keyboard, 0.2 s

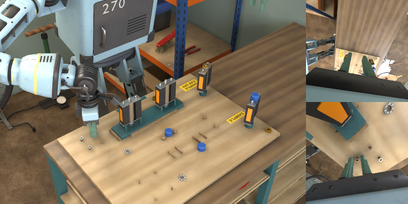R -196 888 930, 0 100 1, 15 1 -99, 22. L 347 585 1219, 0 100 0, 62 0 -78, 32. Base. Camera 1762, 0 64 77, 100 0 0

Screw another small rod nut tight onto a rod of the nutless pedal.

R> x19
